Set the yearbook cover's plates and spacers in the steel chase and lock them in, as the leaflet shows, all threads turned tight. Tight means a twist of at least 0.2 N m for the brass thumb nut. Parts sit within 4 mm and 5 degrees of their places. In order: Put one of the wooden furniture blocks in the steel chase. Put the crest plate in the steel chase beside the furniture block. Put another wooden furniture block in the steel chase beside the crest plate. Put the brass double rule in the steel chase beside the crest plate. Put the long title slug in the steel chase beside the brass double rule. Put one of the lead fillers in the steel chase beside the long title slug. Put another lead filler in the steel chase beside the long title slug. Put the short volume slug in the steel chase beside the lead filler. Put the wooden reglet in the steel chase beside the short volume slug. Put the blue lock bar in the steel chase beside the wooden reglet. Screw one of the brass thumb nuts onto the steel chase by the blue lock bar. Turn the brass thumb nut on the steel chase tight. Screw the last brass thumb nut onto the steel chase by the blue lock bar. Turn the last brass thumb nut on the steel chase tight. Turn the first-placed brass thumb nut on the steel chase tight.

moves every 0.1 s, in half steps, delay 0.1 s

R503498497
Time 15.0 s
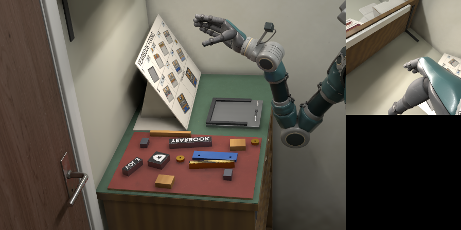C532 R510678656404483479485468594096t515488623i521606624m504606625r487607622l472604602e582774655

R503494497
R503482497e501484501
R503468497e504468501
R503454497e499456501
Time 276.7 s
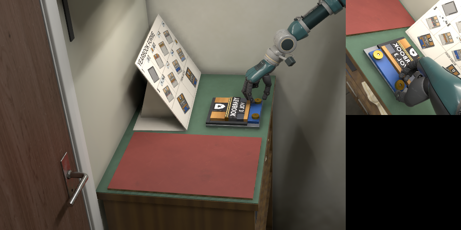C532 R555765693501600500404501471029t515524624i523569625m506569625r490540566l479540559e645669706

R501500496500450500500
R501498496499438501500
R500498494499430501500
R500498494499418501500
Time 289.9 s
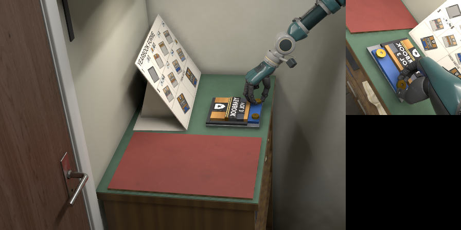C532 R556767693500600500404500473016t514531624i524561625m508564625r491540560l479540555e643667706

Rt504518494r499501497l500501498
R500500500500496497500t502511497i499496499m499494498r500500499l500500499
R500496500500484497500t500502500i500499500m500499500r500500501l500500501
R500492500501468499500t500499500i501500500m500501500
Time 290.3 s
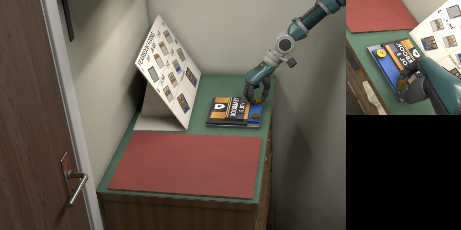C532 R556767693500600500405500468018t514530625i524562625m508564626r491540559l478540554e643668706

R501490499501452499500t499499500i500501500m500502500
R500490497501440499500t499498499i500501499m500502499
R501490496500430500500t499498499i499501499m500502499
R500494497500416500500t500496500i500504500m500503500r500500502l500500501
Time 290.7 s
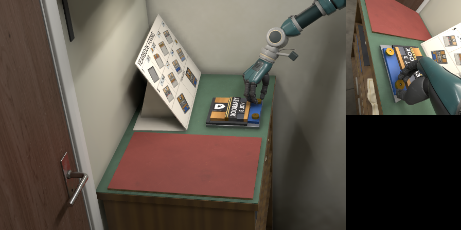C532 R556765693501600501426501432023t514528624i524564625m508567625r490540560l478540555e641673707

R500498497499400499500t501497500i500504500m499503500r500500503l500500502
R498498496499392499500m499501500r500500504
R500500497500392500500l500500502
R501502499500392500500r500500502
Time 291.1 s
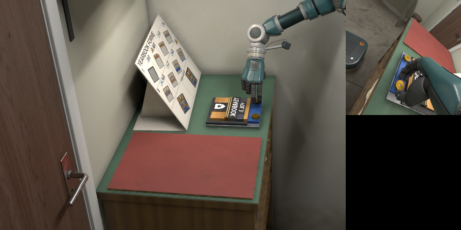C532 R555765693499600501494501400028t515525624i524568625m507569625r491540564l478540557e627682708

R501506499501394499500r500500502l500500502
R501508499501410499500
R500508497501434499500l501499502
R501506499501464499500
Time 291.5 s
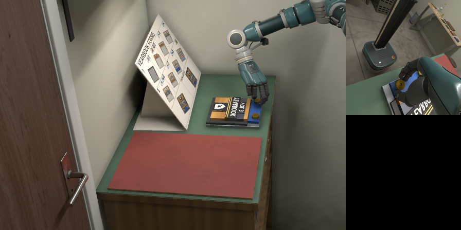C532 R555766693499600500556500417028t515525624i524568625m507569625r491540566l478540559e614688706

hold
hold
hold
hold
hold
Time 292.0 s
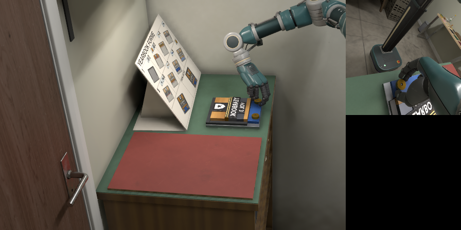C532 R555767694500600500560500420028t515525624i524568625m507569625r491540566l479539560e613689706

Rt500504500i500497500m500495500
R503498497503502500500
Ri500496500m500495500
R503498497500506500500t500499500i500496500m500495500
R501500499500520500500m499500500
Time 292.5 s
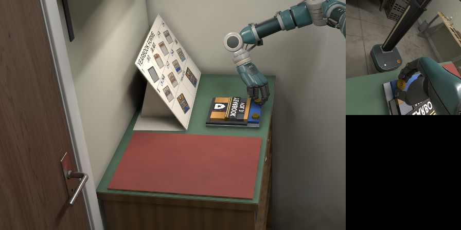C532 R555767693500600501558501419021t515527624i524564625m507563626r491540566l479539560e613689706

R501500499500538500500t500499500i500496500
R501500499500566503500t500501500i499501500m500498499
R503500497500588503500t501507498i499498499m500494498r500500499l500500499
R501500499500598500500t501514496i499495498m500492497r500500497l500500497
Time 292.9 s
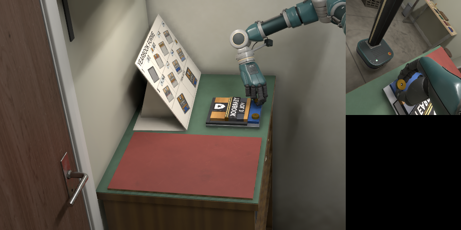C532 R555767693500600501517501401020t515528624i524563625m506563625r491540566l479539560e622685708

R501498499500600500500t502516496i499493498m500490497
R501498499500600503500r500500497l501500497
R501498499500598503500r500500497
R501498499500584503500l501501498e552470497
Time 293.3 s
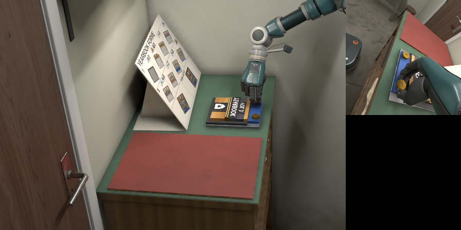C532 R555767693501600501447501415017t515530624i524562625m507562625r491540562l479539556e635676708

R503498497500566500500t501514496i498493498r499500497l500500498
R503500497500562500500l500500498
R503500497500564500500m499491496r500501497l500500498
R503500500501558501500
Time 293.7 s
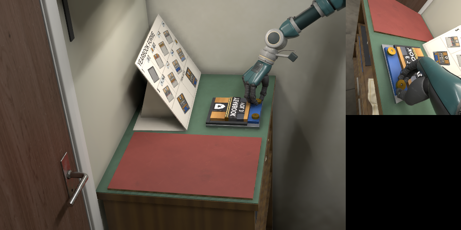C532 R555767693501600501413501450017t513530624i524562625m507562625r490540558l479540553e642671707

R501500501501550501500t504514496l500501498
R500500500500534500500
R500500500500516500500r499501499
hold
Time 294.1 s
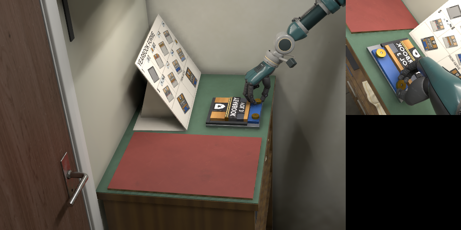C532 R555767693500600500404500473017t514530624i523562625m507562625r490541557l479541552e642666706

Rr499501499l500501499
Rm499492497
Rt502507498i500497499m500496498
R501498499t500499500i500501500m500501500l500499501
R501496499501490496500r500500501
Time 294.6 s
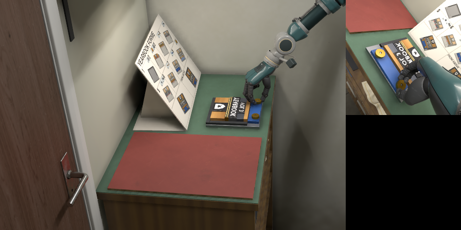C532 R555767693500600500404500474018t514529624i524563625m507562625r490542556l478542551e642666706

R501492499501478496500t500498500i499501500m500502500
R501492499501462499500t500498500i499501500m500502500
R501492496500444500500t500496500i500502500m500503500
R501490496500434500500t500498500
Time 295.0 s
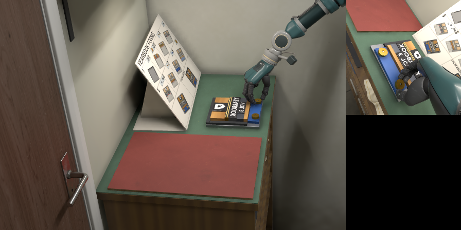C532 R555766694501600502411502454024t514527624i523566626m507565625r490542557l478541552e643670706

R498492496500426500500i500501499m500502499
R500496497500408500500i500501500m500502500r500500502l501500502
R500500497499392499500t501499500i500501500r500499504l501498503
R500504497499384499500i500501500l501499505
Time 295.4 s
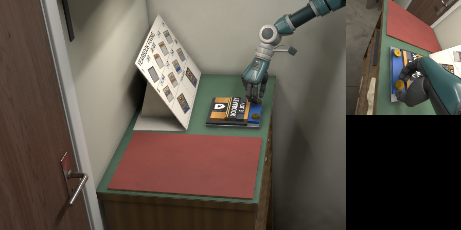C532 R555765693500600502454501411027t514525624i524568625m507568625r490541558l478540553e633678708

R501508499501390499500i500501500r501498504
R501510499501410499500r500498503l500500503
R501508499501436499500r500499503
R503504500501466499500l500500502
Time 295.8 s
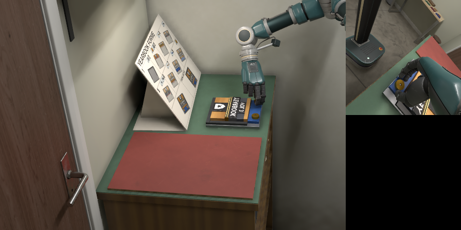C532 R555766693499600501525501403029t515525624i524569625m507568625r490539563l478539558e619686707

hold
Rt500500501r500501501
Rr500501501
Rr500501501
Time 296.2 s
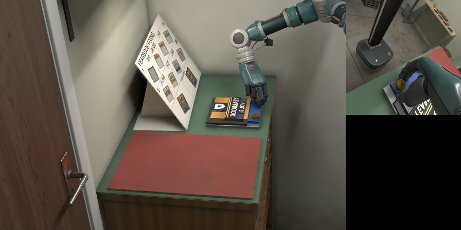C532 R555767694500600501534501406029t515525625i524569625m507568625r490540565l478539559e618686707

hold
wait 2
R501500499496500499500t500505500i500497500m500496500
R500500500491502497500t500506500i500496500m500495500
R500500497491504497500t500506500i500495500m500495500
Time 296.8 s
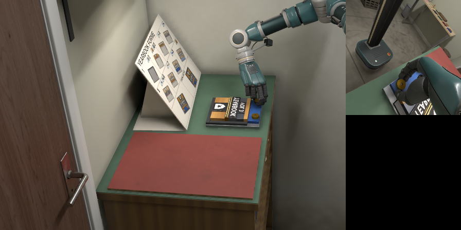C532 R555767694501600498533498406023t515528625i524566625m507566625r490540566l478539559e617687707

R503500497496504499500t500506500i500498500m500499500
R503502497496506499500t500507500i500501500
R501502499494508497500t500508499
Rt502513496i499493499m499493498r500500499l501500499
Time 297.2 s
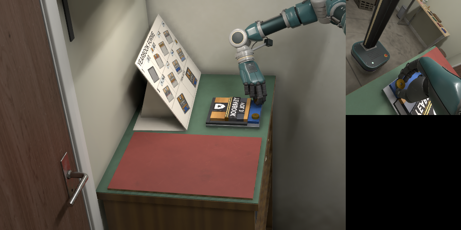C532 R555766694502600494529494404021t514530626i524567626m507565626r490540566l478539559e617687707

Rt503523491i498486496m499487495r500500497l501500497
R504504496t504531486i497481494m499483493
Rm499485493r500500497l501500497
R504502496500504500500t504531487r500500497
R504502496500522500500l500500498
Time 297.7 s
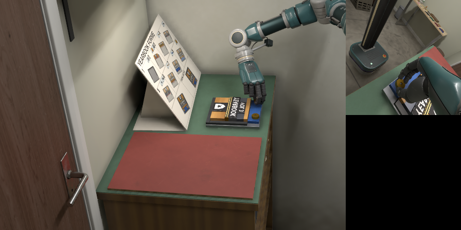C532 R555766694502600494528493404015t514533624i523565626m505562625r490540562l479539556e617687707

R504502496500536500500r500500497l500500498
R504502496500528500500
Rm501487494r500501497l500501498
hold
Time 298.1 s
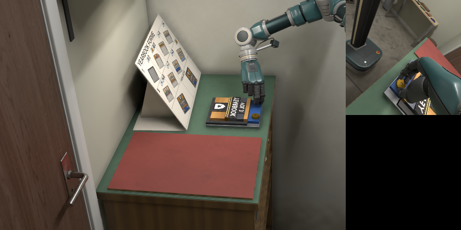C532 R555767694501600494510494401015t511533624i523563625m505562625r490540559l479540554e621685708

Rt508531486i498484494l500501498
R503502497497504500500t508531486r500501499
R503502497497522500500
R504502496500538500500
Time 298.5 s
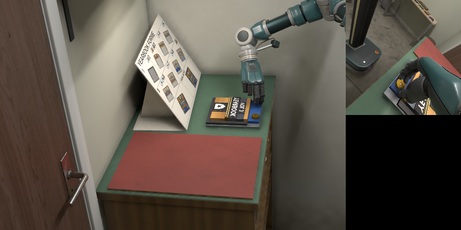C532 R555767694501600493507493401015t512533624i524563625m507562625r490541557l478541551e622685708

R504502496500530500500t509531487r499501499l500501499
R503502497500512500500
Rt512531487m499485493r499501499l500501500
hold
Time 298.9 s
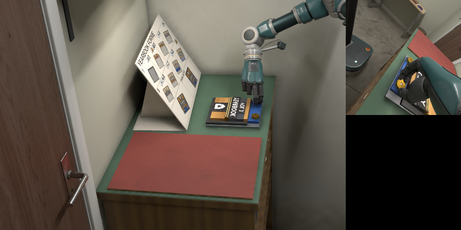C532 R555767694499600493491493401014t510533624i524562625m507562625r490542556l478542551e625683708

R501502496500504500500
R503502497500522500500t513531486m498485493r500501500
R504502496500536500500
R504502496500528500500
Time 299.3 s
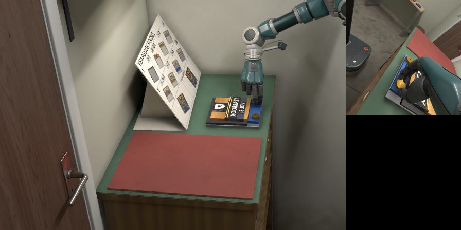C532 R555767694499600493481493402014t511533624i524563625m507562625r490543556l478542551e629681708

R503502497500512500500
Rt514531486
hold
R503500494500504500500
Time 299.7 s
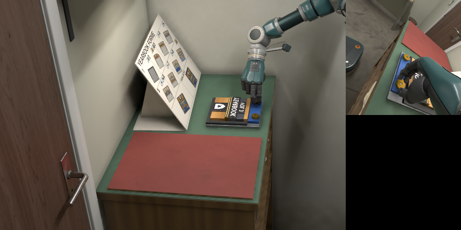C532 R555767694498600494472493404014t511533624i524563625m506562625r490543556l478542551e630680708

R503502494500522500500
R504502496499538499500
R504500496499530499500t514532487i497483494
R505500494t515531486m500488494
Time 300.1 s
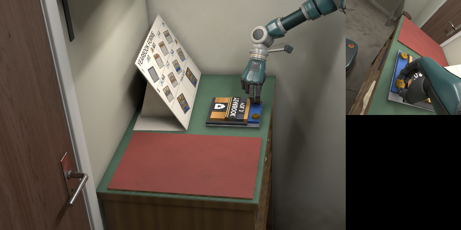C532 R555767694497600494456493410013t511533624i525563625m506560624r490543556l478542551e633677708

hold
Ri495482493m500489495
R507500493500504500500
R507500493500522500500
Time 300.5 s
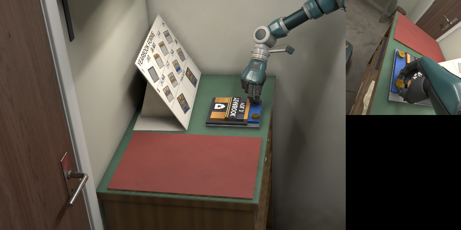C532 R555767694497600494454493412013t512533624i524564625m506559624r490543556l478542551e634677708

R507500493500538500500
R507500493497530500500t516531486m499490495
hold
hold
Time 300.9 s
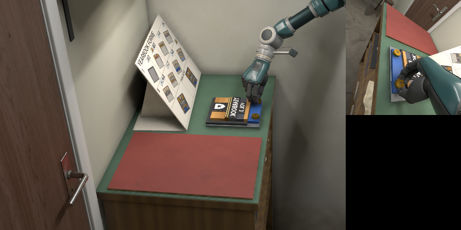C532 R555767694495600494439493421013t511534624i524564625m505559624r490543556l478542551e637674708

hold
R504500490504500496500t509516495i498490497m500496498
R504498490507496493500t499500500i500499500m500501500
R504496490508488494500t500499500i500501500
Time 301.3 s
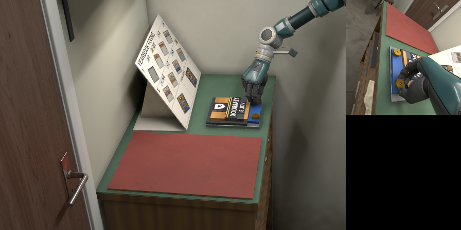C532 R555767694498600497440496420014t510532624i524564625m505559624r490543556l478542551e637674708

R503492491508474494500t501499500i500502500m500502500
R504488493506444497500t502499500i500503500m500502500
R504490496501416499500t501499500i500503500m500502500
R501496499501404499500t503494500i500505500m501507501r500498503l501498502
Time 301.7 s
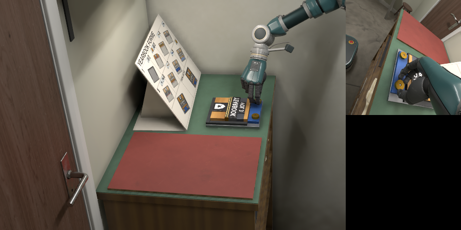C532 R555765693500600501474501404020t511529624i524567626m505562624r490543556l478542551e631679708

R499502499501404499500i500502500m501506501r500497504l500499503
R500508497500418497500t503496500r500498507l501498505
R501510499500438497500i500499500m501502500l500499504
R501506499500466500500t501501500r500500504l500500502
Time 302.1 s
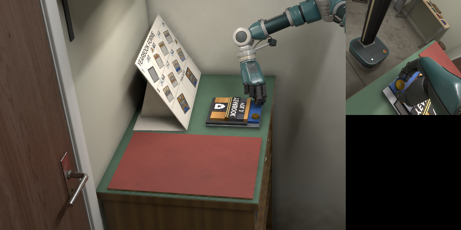C532 R555767693500600500532500405029t514524624i524569626m506568625r490540563l478540556e619688707

R501500499500488500500l500500502
Rr500500502
hold
R503500497t500503500i500497500m500498500l501499502
R503500497496502499500t500505500i500494500m500496500
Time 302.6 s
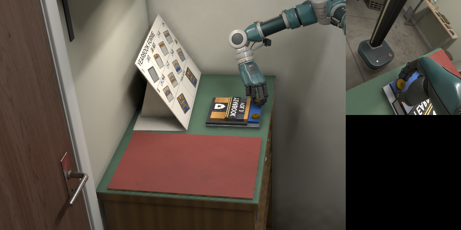C532 R555767693500600500537500407029t515525624i524569626m506569625r490540565l478540558e617688707

R503500500493502496500t500505500m500496500
R503500500494502497500t500505500i500494500m500495500
R503500497497504500500t501500500i500499500m500495500
R504502498496506499500m500495500
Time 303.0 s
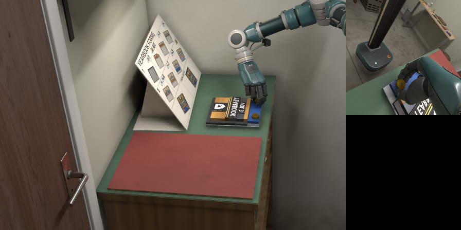C532 R555767693502600497536496407020t514528625i524564626m506564625r490540566l479539560e617689707

R503502500494508497500t502513496i499493498m500496498r500500499l500501499
Rt503526492i498487496m499492496r500500497l500500498
Rt505533487i497483494m499487493l501500497
Rr500500497l501501497
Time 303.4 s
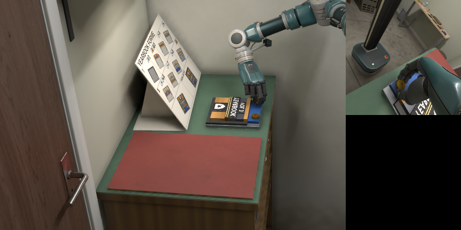C532 R555767694503600494532493406017t513531624i524562626m506562625r490540564l479539558e617689707

Ri497483494m500486494r500500497
R503502497500504500500r500500497l500500498
R503502497500522500500r500500497l500500498
R504502498500538500500
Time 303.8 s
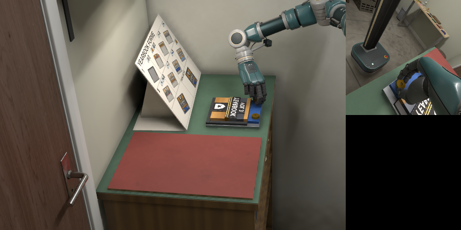C532 R555767694502600494526494404016t512531624i525562626m507562625r490540560l479540554e618689707

R504500498499528501500m499486493r500501497l500501498
R503500497500512500500
Rt511530488m498485492l500501498
hold
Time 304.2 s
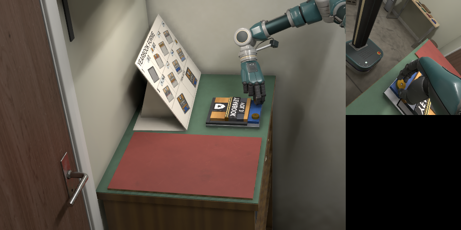C532 R555767694502600494514493401015t510532624i525561625m507563625r490541557l478541552e621687707

R501500499499504501500t512530488r500501499l500501499
R503500497499522501500
R503500497500538500500
R504500498500530500500t512530487i496483493m501487494r500501499
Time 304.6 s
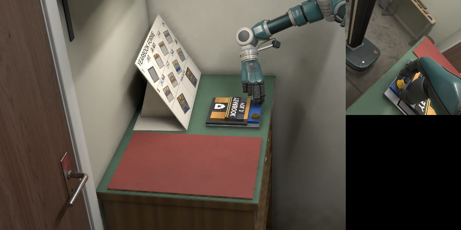C532 R555767694500600493500493400014t510532624i526561626m505561624r490542556l478542551e624685708

R503500497
hold
hold
R504502496500522500500t511530488i494483493
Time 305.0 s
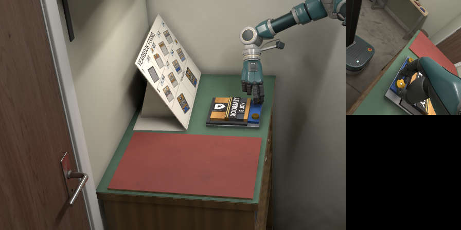C532 R555767694500600493494493400014t513532624i527561625m506562624r490543556l478542551e625684708

R504502496500540500500
R504500496500530500500
hold
hold
